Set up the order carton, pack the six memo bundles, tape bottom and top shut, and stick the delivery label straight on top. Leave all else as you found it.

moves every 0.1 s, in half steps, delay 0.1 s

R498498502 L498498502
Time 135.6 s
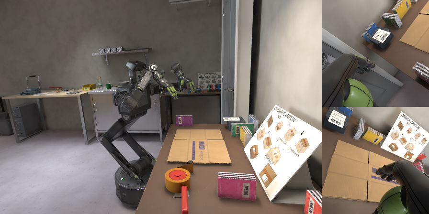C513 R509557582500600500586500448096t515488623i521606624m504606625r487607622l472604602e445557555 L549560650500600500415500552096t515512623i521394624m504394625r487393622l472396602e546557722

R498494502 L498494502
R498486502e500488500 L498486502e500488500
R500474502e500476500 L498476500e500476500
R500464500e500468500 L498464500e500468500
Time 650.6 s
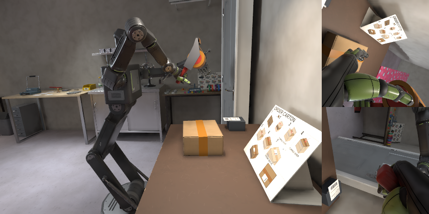C513 R544533563582557503491507599062t515464606i520542565m505540565r488531561l478528559e474457487 L572502594466479408455418535096t547510618i521370607m504368608r487366604l467375583e511518678

Lt490509493l501500500
Lt497503496
Lt498500498i500501501m500501501r500503502l501500501
L487494474t499497502r500504503l501502503
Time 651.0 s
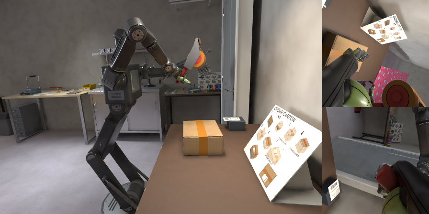C513 R544533563582557503491507599062t515464606i520542565m505540565r488531561l478528559e474457487 L572502594466479408456418535096t517536607i521370607m504369608r488369605l469375583e511518678

L472488438498502502500t499489508i500506504m500504502
L461484418t499496503i500502502m500502501
L461482416t500487508i500508505m500505502e515490482
L464482422498502500500t500499500i500500501m500500501e515488480
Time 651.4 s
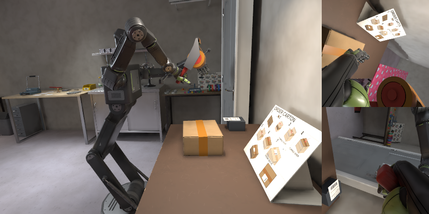C513 R544533563582558503491507599062t515464606i520542565m505540565r488531561l478528559e474457487 L568500584465478409457418537096t515529612i521374610m504372609r488373607l470377586e512518676

L467484431t500489506i500506503m500504502
L472484438500500500500t500503498i500499500m500499500
L475484444t500508496i500497499m500500501
L478484453
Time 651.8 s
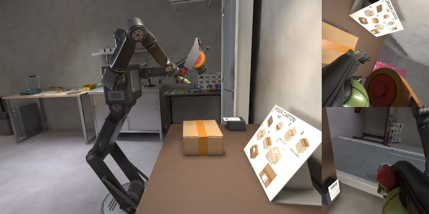C513 R544533563582558503491507599062t515464606i520542565m505540565r488531561l478528559e474457488 L562497570464477410457418538096t515523615i521378612m504375611r488373608l470377586e516516672

L481488459
L484492471
L491494489
L496496497
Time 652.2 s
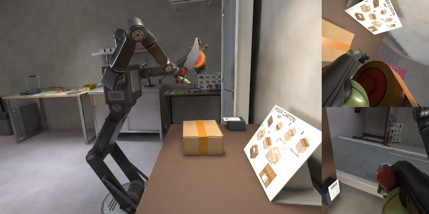C513 R544533563582557503491507599062t515464606i520542565m505540565r488531561l478528559e474457488 L558495560464477409457418538096t515533610i521374611m504374612r488373608l470377586e518514668

hold
hold
hold
Lt500496503i500507505m500505504r500504504l502504504
Lt500494504
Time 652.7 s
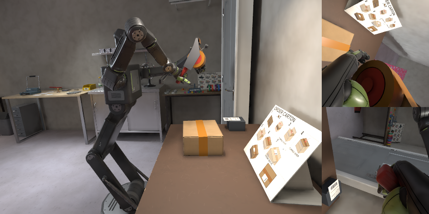C513 R544533563582557503491507599062t515464606i520542565m505540565r488531561l478528559e474457488 L558495559464477409457418537096t515533610i521374611m504374612r488373608l470377586e518514668

Li500507505m500505504r500505504l501504504
Li500505504m500505504r500506504l501503503
Li500505504m500505504r500506504l500503503
Li500506504m500505504r500505504l500503503
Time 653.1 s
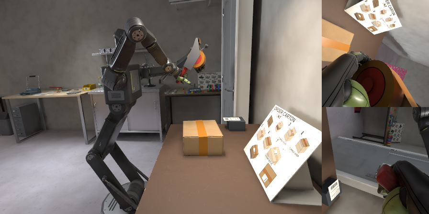C513 R544533563582557503491507599062t515464606i520542565m505540565r488531561l478528559e474457488 L558495559464477409457418537096t515527614i521381616m504379616r488378612l471382591e518514668

Lt500505497i500507504m500505503r500505503l500504503
Li500502500m500506503r500505503l500504503
Lm500506503r500505503l500504503
Li500499499m500505503r500504503l500505504
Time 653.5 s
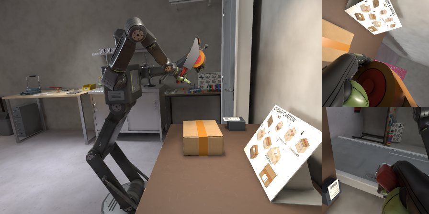C513 R544533563582557503491507599062t515464606i520542565m505540565r488531561l478528559e474457487 L558495559464477409457418537096t515529613i521386620m504385620r488384616l472386595e518514668

Li500498500m500504503r500504503l500506505
Li500498499m500504502r500505503l500506505
Lt500499500i500501500m499500500
Lt500490506i500507503m500503500
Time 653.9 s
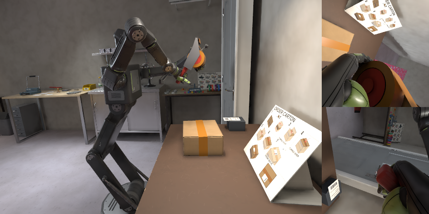C513 R544533563582557503491507599062t515464606i520542565m505540565r488531561l478528559e474457488 L558495559464477409457418537096t515532611i521384619m504390624r488390620l471393600e518514668

Lt500476511i500514505m500508501
Lt501462513i499522506m500514502
R496498499500500502500 Lt502462508i499521504m500513501
Lt502466505i499524506m500518501r500505500l501503502
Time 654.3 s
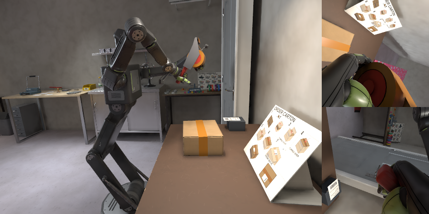C513 R544532563582557503491507599062t515464606i520542565m505540565r488531560l478528559e473457488 L558495559464478409457418537096t515512621i521394622m504395625r488393622l471395602e518514668

Lt501462502i499525506m500519501r500508500l501506503
Ri502501498m500500498 Li499527506m500520501
Ri503502497 Lr500506501
Ri504503497m500501497 Lr500506501
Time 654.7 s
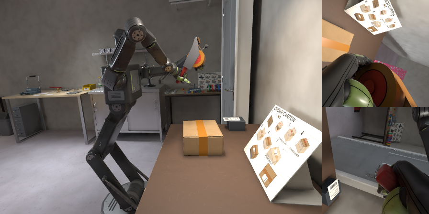C513 R544532563582557503491506599062t515464606i520542565m505540565r488531560l478528559e473457488 L558495559464477409457418538096t516511622i522393623m504395625r488397621l472399604e518514668

Ri503502495m500502495
Ri501502495m500503495
Ri498502493m500503494
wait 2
R498500500i500500499m500500499r499502496l501501499 Lt499464501i497530506m501522500r501508502
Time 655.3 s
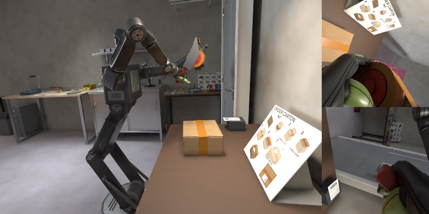C513 R544533563582557503492506599062t515464606i521542565m505540565r488531560l478528559e473457488 L558495559464477409456418538096t516510623i522391622m504394625r487397621l473401605e518514668

Rr500500498l500500499
Ri501500500m500501500r500501500l499501501
Ri501501500m500502500r499502501l499501501 Li498533507r502508502
R498498498i500501503m500502503r499502503l499502503
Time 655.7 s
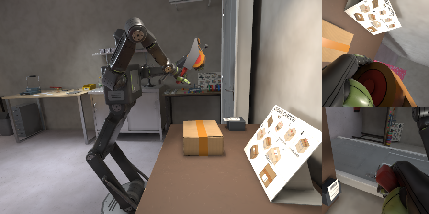C513 R544533563582557503492506599062t515464606i521541566m505540566r489531562l477528560e474458487 L558495559464477409456418538096t516508623i522390622m504394625r487396622l472401605e518514668

Ri499505536m500520540r500519540l502516536
Ri500553552m499570548r501577554l501562545 Lt499466501i497534507r501507501
Ri499593528m499592529r500592536l492594517
Ri500575509m499569505r499579505l491579492
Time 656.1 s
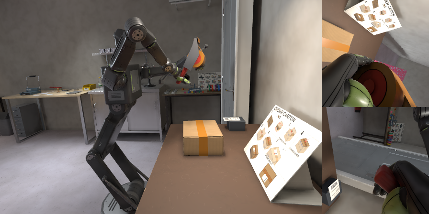C513 R544533563582557503491507599091t515464606i520564614m505576615r489569616l477560606e474457488 L558495559464478409456418537096t514509623i523389622m504394625r488396622l472401605e518514668

Ri501535492m499526494l496537482
R496496499i501510496m500506498r499512494l498512489
R484488500m500504499r499506497 Lt502466501i496535506r501508502
R469480502i500507497m500505498r500504497l499504495
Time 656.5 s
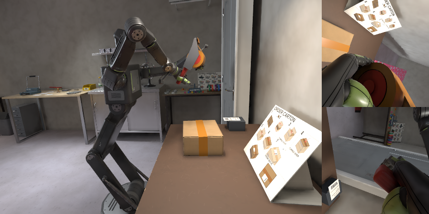C513 R544532563582557503492507599096t516464606i521625610m504626610r488627607l470622587e473457488 L558495559464477409456418538096t514510623i522389622m503394625r487396622l472401605e518514668

R458472508r500503498
R449466517l500501499
R440460526
R436458525
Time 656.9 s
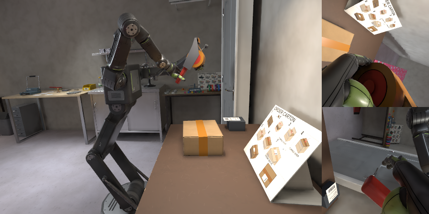C513 R535526566582558503491507599096t516464606i521629608m504630608r488631604l470623586e466451490 L558495559464478409457418537096t516509623i521391623m503394625r487397622l472401605e518514668

R439462500505498505500
R451470475507496509500 Lt499466501i497532506m503521500r503506501
R475484474505496507500
R491494489
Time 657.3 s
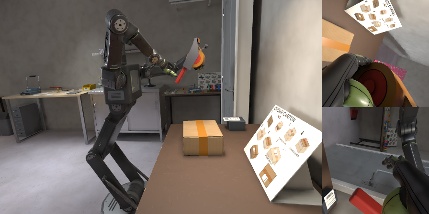C513 R524520566580560506490504599096t516464606i521629608m504630608r488631604l469625584e453447488 L557495560464477409457418538096t516510623i521391622m503394625r487397622l472401605e518514668

hold
Lt497466501i497535506
hold
hold
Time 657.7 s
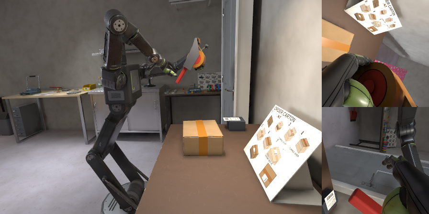C513 R523519565579561507488503599096t516464606i521629608m504630608r488631604l469625584e452447486 L558495559464478409457418537096t515509623i521390622m504394625r487396622l472401605e518514668

hold
L496494499
hold
hold
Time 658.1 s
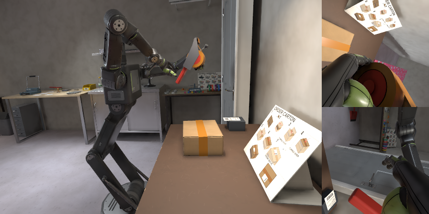C513 R523519565579561507489503599096t516464606i521629608m504630608r488631604l469625584e452447486 L557495559464478409457418537096t515510623i521391622m504394625r487396622l472401605e518514668

R498498500
Lr502508502
R494498485505506505500
R491496462514516514500
R489494448522522519500 Lt501466502i496532506r502507501
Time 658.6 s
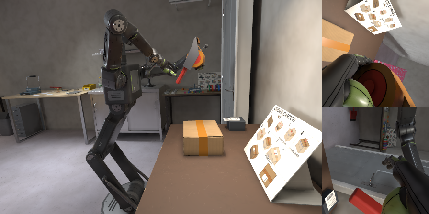C513 R523519564578562507490501600096t516464606i521629608m504630608r488631604l469625584e451448485 L558495560464477409457418537096t514510623i521391623m504394625r487396622l472401605e518514668

R490496444522524519500
R490496452518520517500
R492496469513514510500
R495498477509512507500
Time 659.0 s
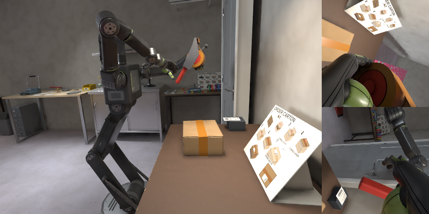C513 R521519553570571506507485599096t516464606i521629608m504630608r488631604l469625584e444451476 L557494559464478409457418537096t515510623i521391622m504394625r487397622l472401605e518514668

R495498479507510507500
R495496481507510507500
R497494481507508507500e493514479 L494498497500502498500t500466502
R496496483507508505500e498522469 L492500497499504496500
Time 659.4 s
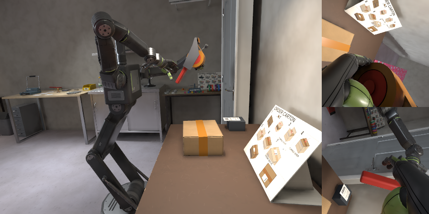C513 R520519549567574505515480597096t516464606i521629608m504630608r488631604l469625584e440452473 L558495560464478409457418537096t515512623i521390622m504394625r487397622l472401605e518514668

R495498481507508505500e499528465 L493500495497506494500
R495500481507506507500e496524473 L495502495497506494500i496533506r502507501
R494498485505506507500e494514483 L493500495497506494500
R496498487505506505500e494512487 L492500497497506494500
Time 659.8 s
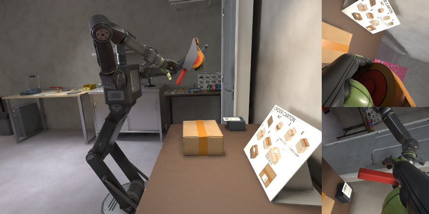C513 R520519544563577506522475594096t516464606i521629608m504630608r488631604l469625584e439457467 L557496559460478411455421540096t515511623i521391622m504395625r487397622l472401605e519516667

R496498487505506505500e494514483 L492500499497506492500
R496498483505508505500e495520479 L492504497497508492500
R496496469513514510500e492546456 L487506492494514485500
R496496453520520517500e489576436 L482512487493520477500
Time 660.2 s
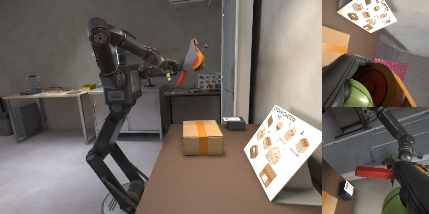C513 R519519542560579506527473592096t516464606i521629608m504630608r488631604l469625584e437461463 L556496558455479413452424544096t516511623i521390622m504395625r487397622l472401605e519518666

R500498443522522519500e489590434 L482514483492522473500
R504498440522522519500e490590444 L480514483492524471500
R512498441522524519500e492582456 L480514485490524472500
R516498444520524519500e494572469 L479512489490524472500t498467502r502508502
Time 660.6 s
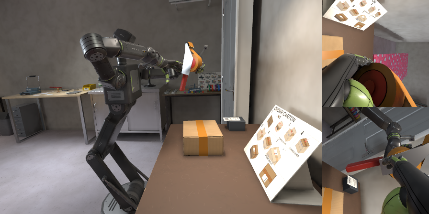C513 R520519530550586511546463581096t516464606i521629608m504630608r488631604l469625584e434479450 L551501555437485424447438557096t515511623i521390622m504395625r487397622l472401605e521523661

R520498442520524519500e495562477 L481514489492522473500
R524498441522524519500e499554482 L481510489490522472500
R526498441522522519500e504542488 L480512487490524472500
R529500439520522519500e501534490 L480514487492524471500r503506501
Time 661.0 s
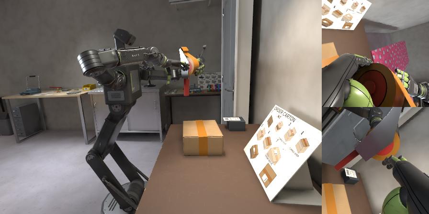C513 R523519518540590516562460567096t516464606i521629608m504630608r488631604l469625584e433494444 L548504553424494436446452569096t514511623i521391623m504395625r487398622l472401605e524526654

R531500440520524519500e503528492 L480512487492524471500
R530500442522524519500 L477512489490524472500
R530500442522524519500 L477512489490524472500
R528500441520524517500 L477512489492522473500
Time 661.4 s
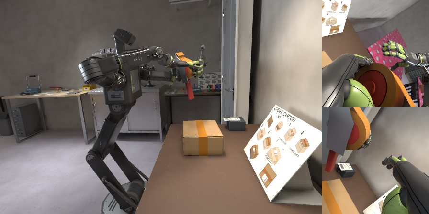C513 R531520503529592527580462545096t516464606i521629608m504630608r488631604l469625584e434500442 L543509550412510453452471583096t514512622i521391623m504395625r487397622l472401605e526528646

R528500441520524517500 L477510489492522473500
R529500439520524519500 L477512489492524473500
R528500441520522519500 L477512489490524472500
R528500445520522517500 L477510489490524470500t501468502e504488468
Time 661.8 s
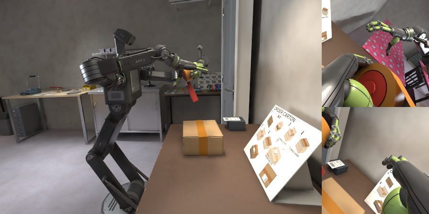C513 R537521490521590537592468524096t516464606i521629608m504630608r488631604l469625584e435501442 L538513547409526468463486592096t514511622i520391623m504395625r487398622l472401605e527528639

R517500468513514510500 L477510489492524471500
R503498492 L477510489492522473500
L475512490490522472500
R495496505498500500500 L475510490490524470500
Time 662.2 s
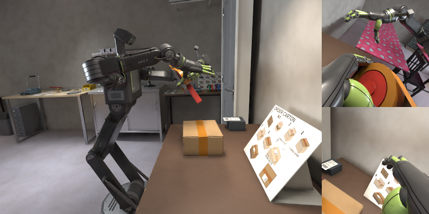C513 R541521482518588544596475512096t516464606i521629608m504630608r488631604l469625584e437500442 L534517545412544482479498598096t516512623i520391623m504395625r487397622l472401605e528527632

L475510490490524470500
L475512489492524473500
L475512489492524473500
L475512490490522470500
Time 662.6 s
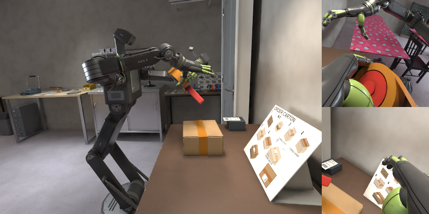C513 R541521482518588544596475512096t516464606i521629608m504630608r488631604l469625584e437500442 L529521542421561493498508600096t516511623i520391623m504395625r487398622l472401605e528525626

L475510490490522470500
R497496504 L475510490490524470500t497467502r502506501
L473512490490524472500e501486478
L473512490492522473500
